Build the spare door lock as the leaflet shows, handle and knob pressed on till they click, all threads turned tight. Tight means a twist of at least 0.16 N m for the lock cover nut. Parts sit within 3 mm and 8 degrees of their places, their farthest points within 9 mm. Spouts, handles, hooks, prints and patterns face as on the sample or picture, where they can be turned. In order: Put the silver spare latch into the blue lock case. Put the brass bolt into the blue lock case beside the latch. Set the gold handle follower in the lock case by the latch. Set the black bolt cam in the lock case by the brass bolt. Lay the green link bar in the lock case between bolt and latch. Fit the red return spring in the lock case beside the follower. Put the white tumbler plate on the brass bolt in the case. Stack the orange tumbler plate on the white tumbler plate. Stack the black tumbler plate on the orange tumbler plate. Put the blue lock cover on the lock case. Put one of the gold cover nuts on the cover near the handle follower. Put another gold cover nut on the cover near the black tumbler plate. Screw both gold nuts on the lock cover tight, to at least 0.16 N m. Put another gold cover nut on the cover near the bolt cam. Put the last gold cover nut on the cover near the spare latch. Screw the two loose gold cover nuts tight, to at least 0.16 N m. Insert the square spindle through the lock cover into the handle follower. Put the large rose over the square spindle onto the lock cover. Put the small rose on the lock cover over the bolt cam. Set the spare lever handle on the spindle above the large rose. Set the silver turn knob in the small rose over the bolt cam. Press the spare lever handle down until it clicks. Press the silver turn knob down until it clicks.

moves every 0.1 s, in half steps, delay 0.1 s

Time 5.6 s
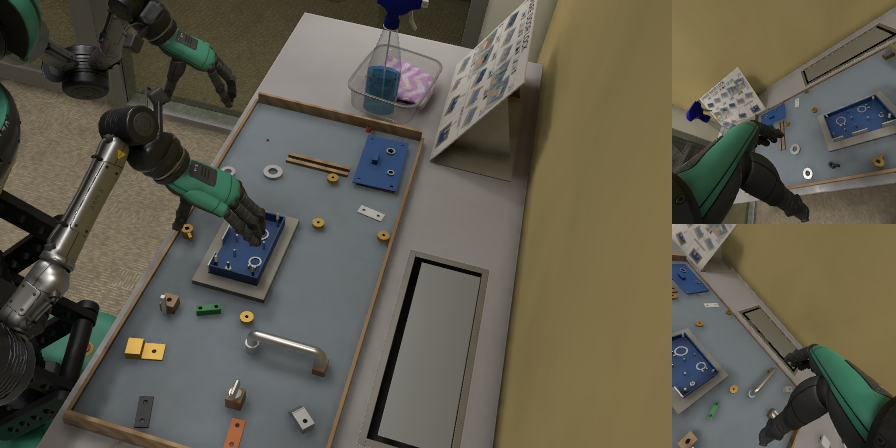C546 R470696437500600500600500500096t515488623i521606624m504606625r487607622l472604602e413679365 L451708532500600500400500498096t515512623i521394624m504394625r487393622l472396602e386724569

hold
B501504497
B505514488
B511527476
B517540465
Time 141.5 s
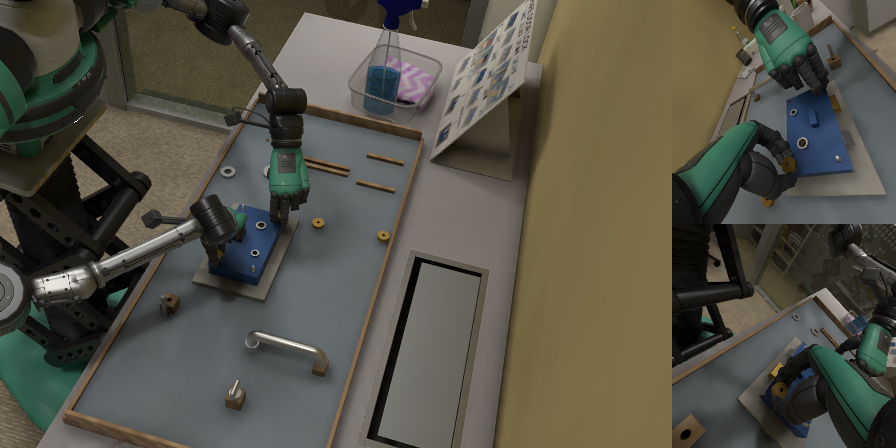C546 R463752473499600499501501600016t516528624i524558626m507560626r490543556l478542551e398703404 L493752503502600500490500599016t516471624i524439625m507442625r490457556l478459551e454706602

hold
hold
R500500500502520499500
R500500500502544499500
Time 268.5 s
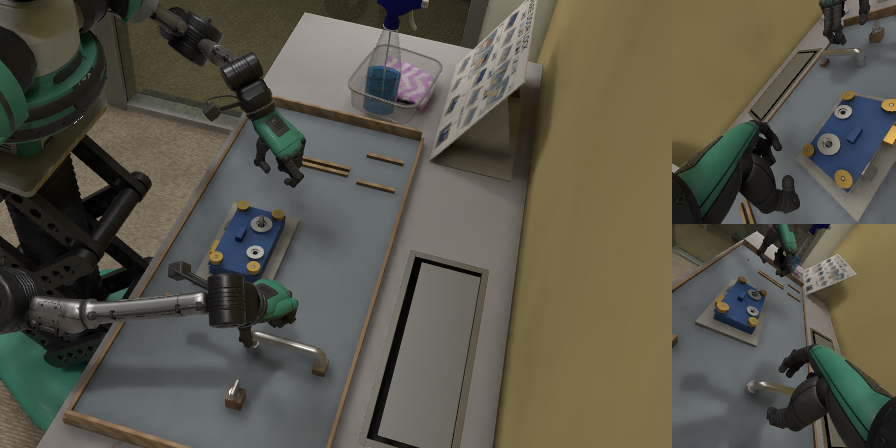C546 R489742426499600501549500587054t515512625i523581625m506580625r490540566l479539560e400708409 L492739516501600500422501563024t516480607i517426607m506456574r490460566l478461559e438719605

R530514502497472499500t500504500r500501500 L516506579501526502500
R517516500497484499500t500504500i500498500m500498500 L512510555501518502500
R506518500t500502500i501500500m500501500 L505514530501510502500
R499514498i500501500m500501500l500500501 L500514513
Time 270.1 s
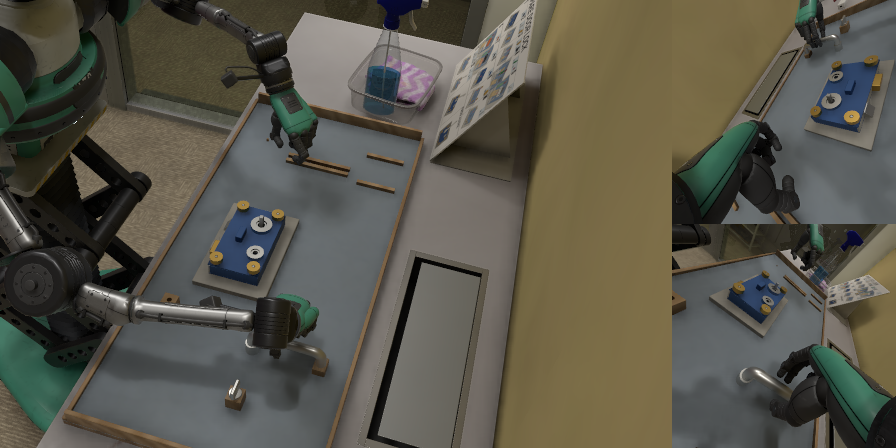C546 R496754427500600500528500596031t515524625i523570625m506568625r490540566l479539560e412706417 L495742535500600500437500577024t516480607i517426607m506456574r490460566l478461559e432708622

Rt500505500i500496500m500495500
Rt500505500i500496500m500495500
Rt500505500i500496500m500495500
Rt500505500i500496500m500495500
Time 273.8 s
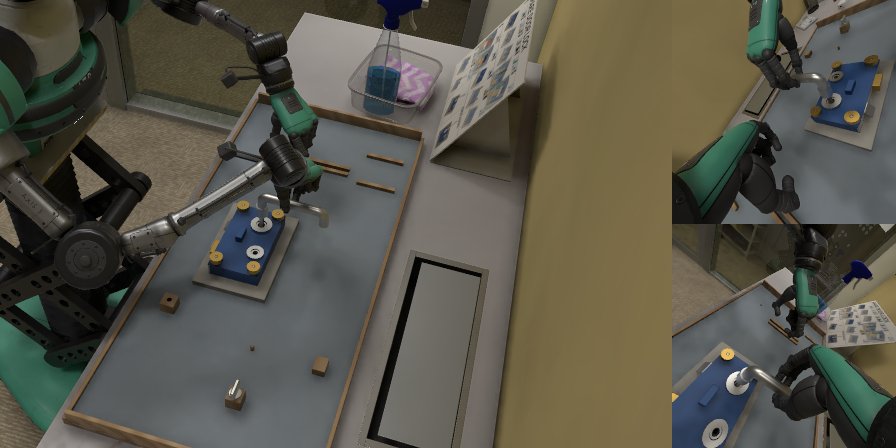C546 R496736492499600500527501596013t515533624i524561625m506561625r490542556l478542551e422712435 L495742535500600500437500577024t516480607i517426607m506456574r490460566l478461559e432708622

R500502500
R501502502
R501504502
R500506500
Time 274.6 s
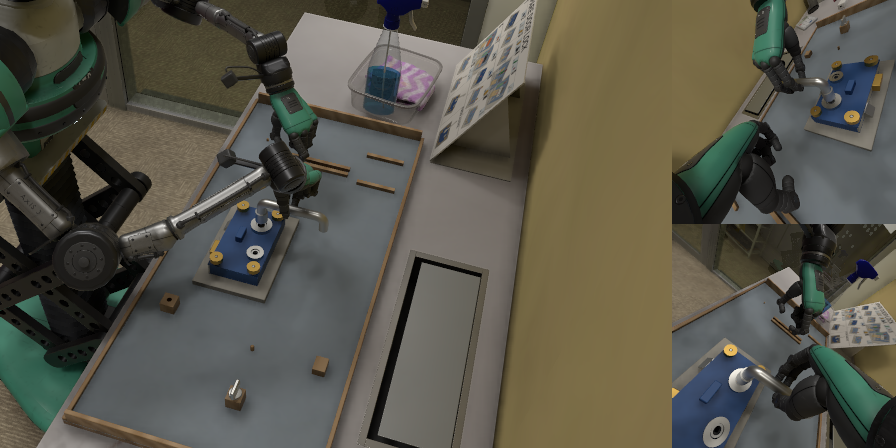C546 R496740492500600499525501597013t515533624i524561625m506561625r490542556l478542551e421713435 L495742535500600500437500577024t516480607i517426607m506456574r490460566l478461559e432708622

R498510501
hold
R500500500
hold
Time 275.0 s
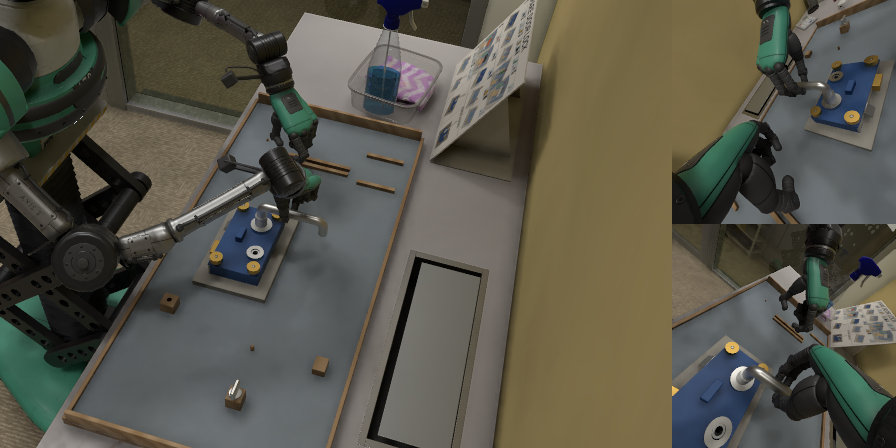C546 R496742492500600499525501597013t515533624i524561625m506561625r490542556l478542551e420714435 L495742535500600500437500577024t516480607i517426607m506456574r490460566l478461559e432708622

hold
Rt501513496i499494498m500492497r500501500
Rt500504499i500498499m500497499
Rt500499500i500501500m500501500r500499500
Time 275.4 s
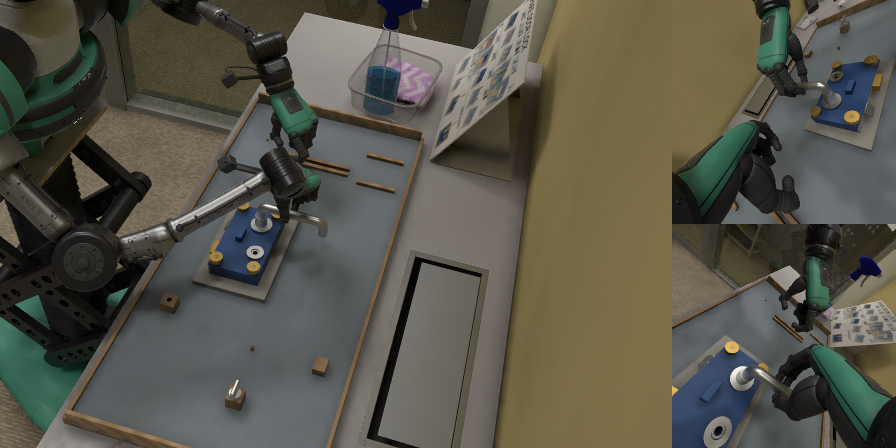C546 R496742492500600499525501597013t515533624i524561625m506561625r490542556l478542551e420714435 L495742535500600500437500577024t516480607i517426607m506456574r490460566l478461559e432708622

Rt500499500r500499500
R498500501t500499500i500502500m500502500
Rt500498500i500503500m500502500
Rt500497500i500504500m500504500
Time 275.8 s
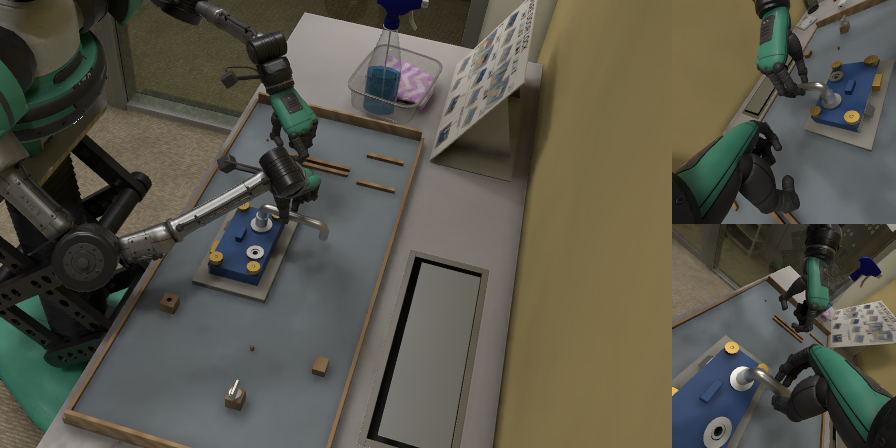C546 R496742492501600499525501597017t515530625i524563625m506562626r490542556l478542551e420714435 L495742535500600500437500577024t516480607i517426607m506456574r490460566l478461559e432708622

Ri500502500
Rt500498500r500500503l500499504
Rr500499504l500499503
Rr500499507l501498506
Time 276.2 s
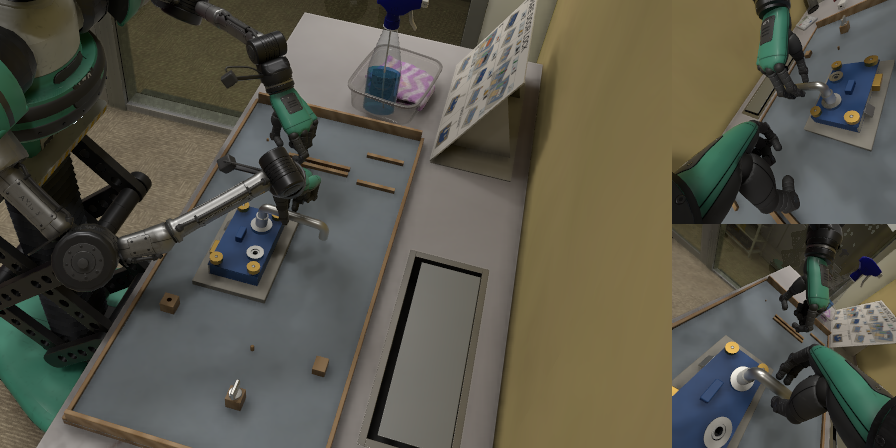C546 R496742492500600499525501597024t515527625i524566625m506566626r490542558l478541553e420714435 L495742535500600500437500577024t516480607i517426607m506456574r490460566l478461559e432708622

hold
R500496500r500500504l500500503
R500486500r500500502l500500502
R500472500i500501501r500500502
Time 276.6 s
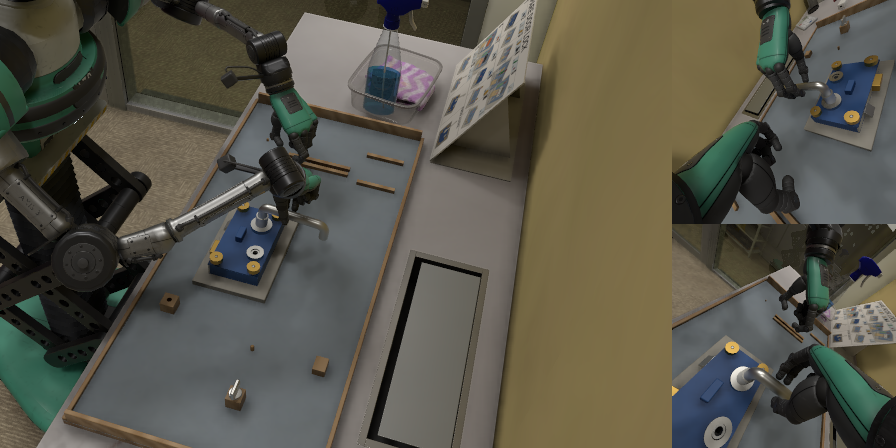C546 R496742492500600499525501597024t515527625i524566625m506566626r490541564l478540558e420714435 L495742535500600500437500577024t516480607i517426607m506456574r490460566l478461559e432708622

R500458500
R500452500
R500460500
R498476501
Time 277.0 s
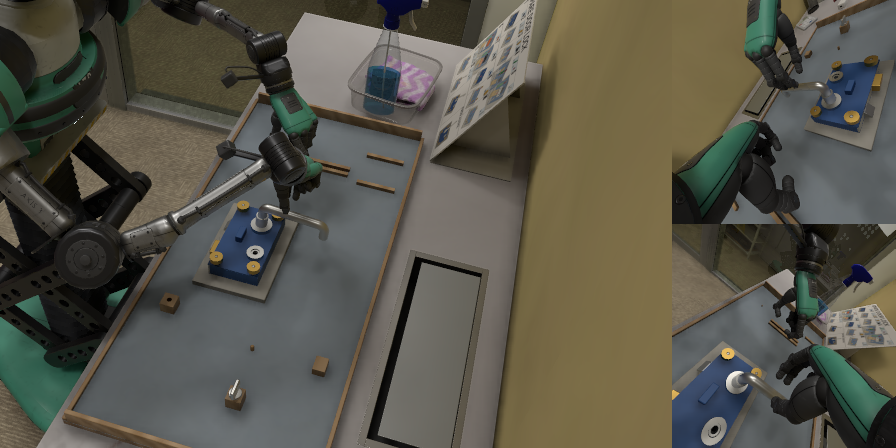C546 R496733492501600499525501597025t515527625i524567626m506566626r490541566l478539559e422712435 L495742535500600500437500577024t516480607i517426607m506456574r490460566l478461559e432708622

R500488500
hold
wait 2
Rt500499500i500502500m500500499
Rt500491502i499511502m499492494
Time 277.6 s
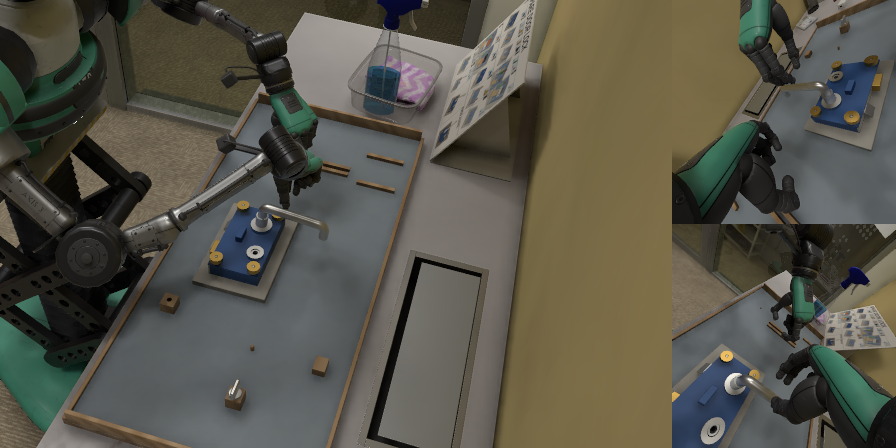C546 R496731492501600499525501597025t515527625i524567626m506566626r490541566l478539559e423711435 L495742535500600500437500577024t516480607i517426607m506456574r490460566l478461559e432708622

Rt500477502i497525502m499479476
Rt500467499i495531499m500478461
Rt501471496i495525495m501488461
Ri494513496m501498478
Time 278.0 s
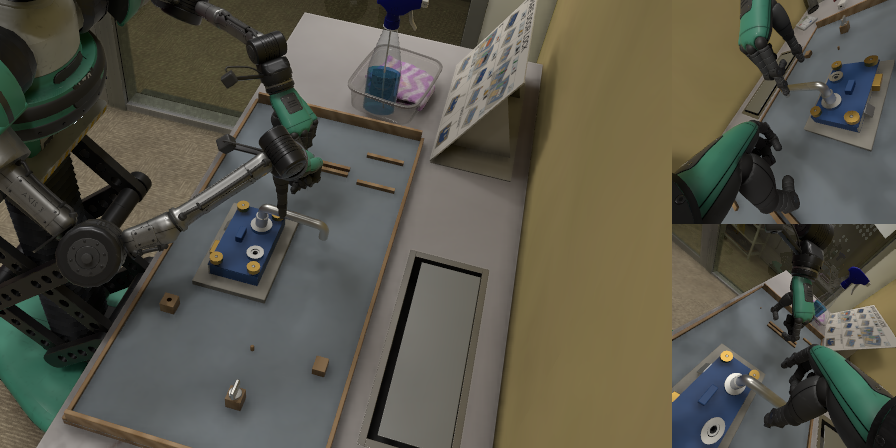C546 R496731492500600499525501597055t515500626i520597627m506543592r490541566l478539559e423711435 L495742535500600500437500577024t516480607i517426607m506456574r490460566l478461559e432708622

Rm500500491
Ri498504498m500501495
hold
hold
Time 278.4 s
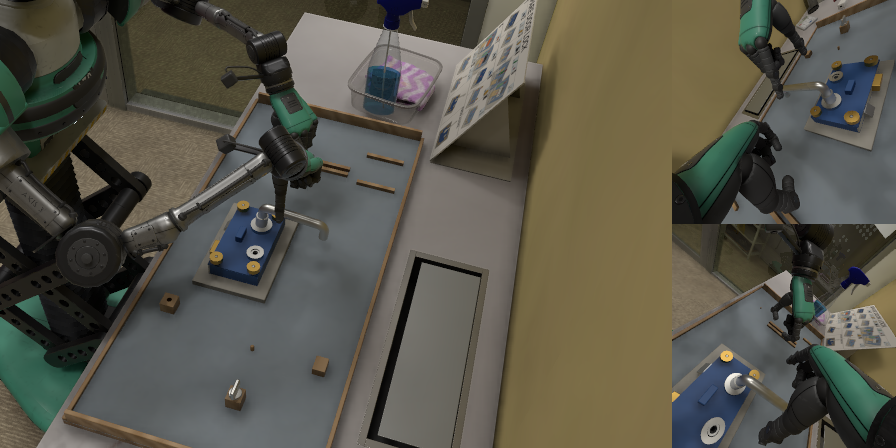C546 R496731492500600499525501597070t516488623i515603624m506543575r490541566l478539559e423711435 L495742535500600500437500577024t516480607i517426607m506456574r490460566l478461559e432708622

hold
R496500484500508500500t500511501i500496500
R492502467500518500500t500517501i500490500
R488508438499532498500t500516501i500491500
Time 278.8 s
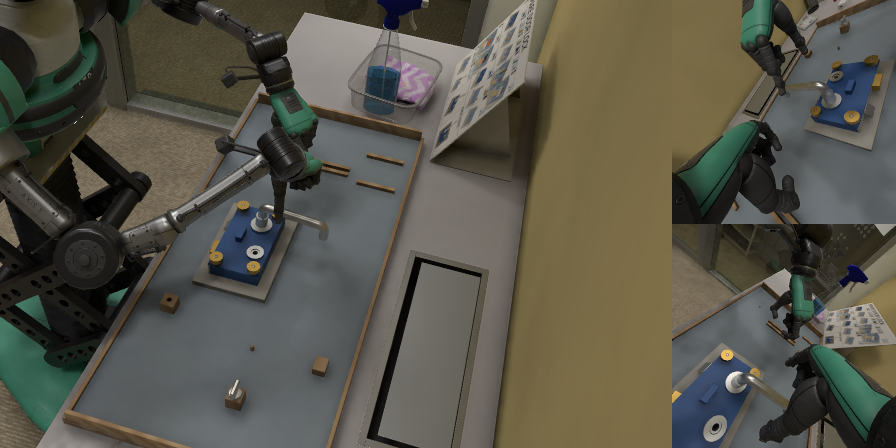C546 R495731490500600499528501596061t516494624i515597626m506544574r490541566l478539559e422711434 L495742535500600500437500577024t516480607i517426607m506456574r490460566l478461559e432708622

R484512416497544499500t500514501i500494499 L500498500500502500500
R481512401498552501500t499514500i499493499
R480514399498554501500t499512500i499490500 L500500500500500500500
R481514396498556501500t500509500i500489500
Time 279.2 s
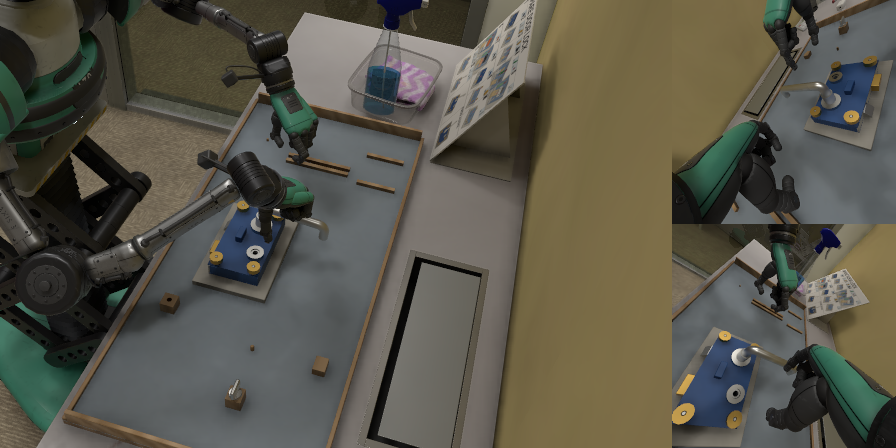C546 R492734472500600498557502582036t515514624i515586625m506544574r490541566l478539559e411715424 L496742535500600500437500578024t516480607i517426607m506456574r490460566l478461559e432708622

R481514396496556501500t500502500i500489500
R480514394496556501500t500501500i500495500
R479516395496554501500t500499500
R481514396498554501500t501506499i501493499m500500499r500500499
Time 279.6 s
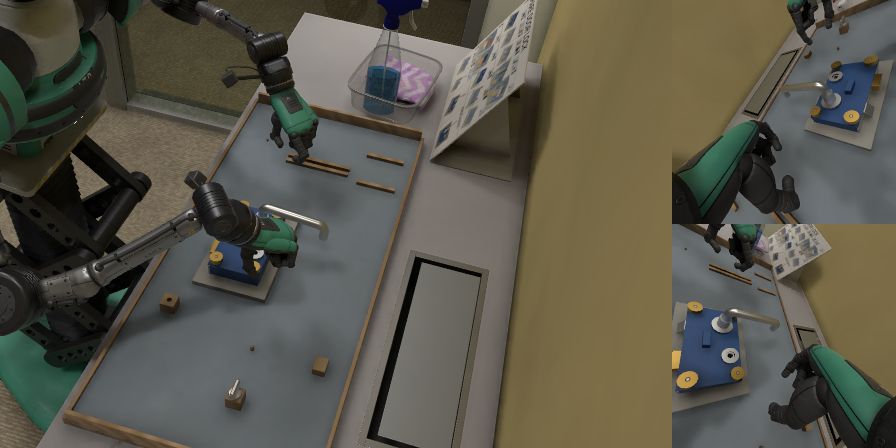C546 R488736453499600496583503556026t515518624i515575626m506544574r490541566l478539559e397716414 L495742535500600500437500578024t516480607i517426607m506456574r490460566l478461559e432708622

R481514396498556501500t500501500i500498500m500500501r500499500
R481516396496556501500t501507499i501492499m500500499r500500499
R479516397497554503500t500498500i500502500m500500501r500500501
R482516398497554503500
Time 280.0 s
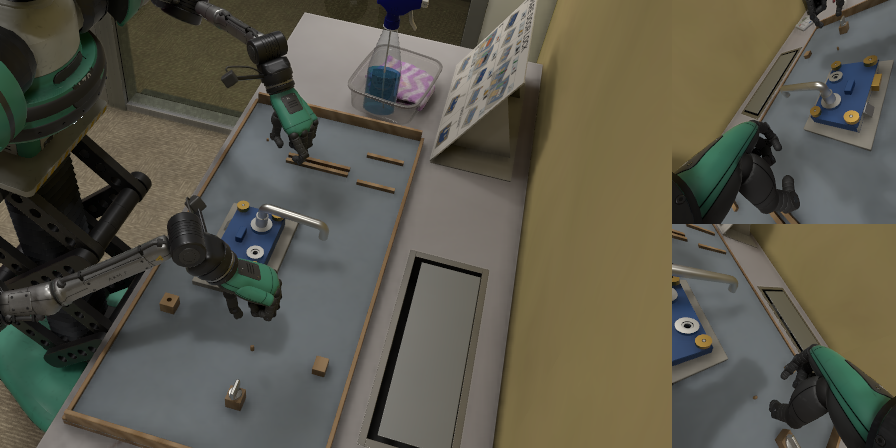C546 R484739431497600495598504519021t515522624i515572625m506544574r490540565l478539559e385715409 L495742535500600500437500578024t516480607i517426607m506456574r490460566l478461559e432708622

R481518402497552503500
R484518416497544503500
R489516434498536501500
R492518456498524501500
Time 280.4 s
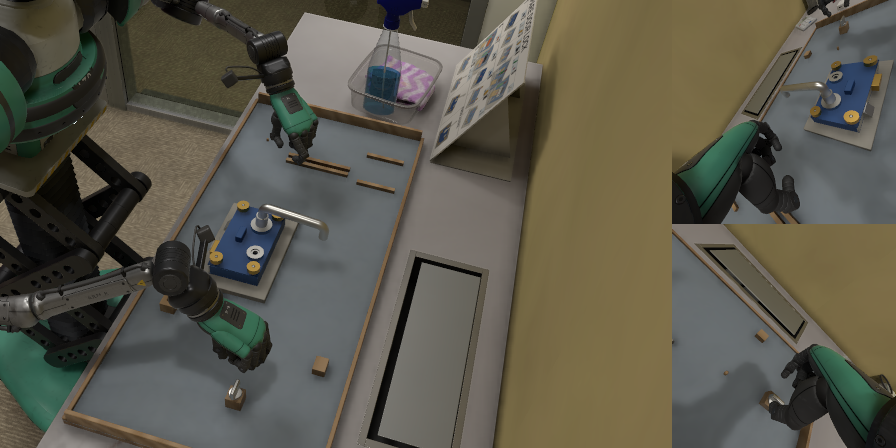C546 R480743410493600496598506480024t515520624i515574625m506544574r490540566l478539559e378714406 L495742535500600500437500578024t516480607i517426607m506456574r490460566l478461559e432708622

R495520474498514501500
R496522489
R499520498
R501512502
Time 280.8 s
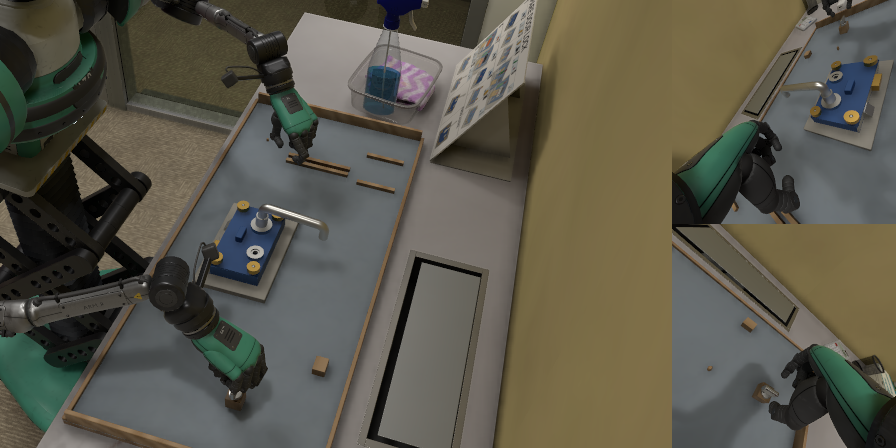C546 R479747404493600496595506471024t515520624i515574625m506544574r490540566l478539559e377714407 L495742535500600500437500578024t516480607i517426607m506456574r490460566l478461559e432708622

hold
hold
hold
R497506499502504495500t500504500i500496500
R495512498505506490500
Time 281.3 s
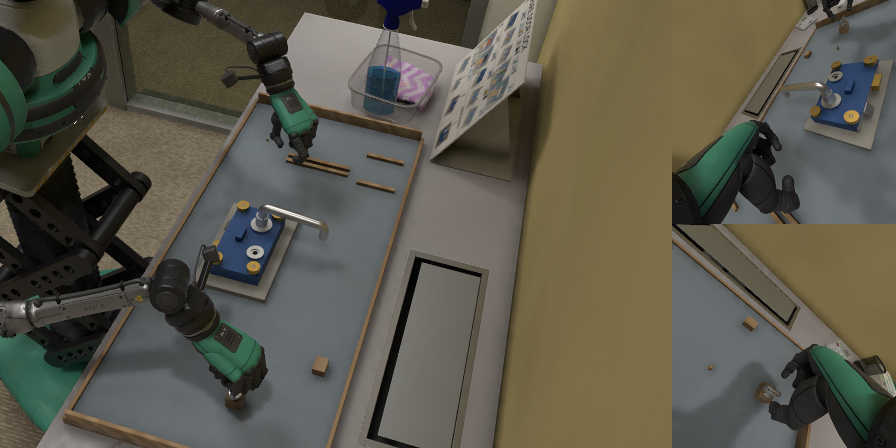C546 R479749405492600496595506471024t515520624i515574625m506544574r490540566l478539559e376715407 L495742535500600500437500578024t516480607i517426607m506456574r490460566l478461559e432708622

R495520498505508490500t500504500i500496500
R497524497505506492500t500503500i500496500
R497524499502504495500t499503500i499496500
R499518498i499496500
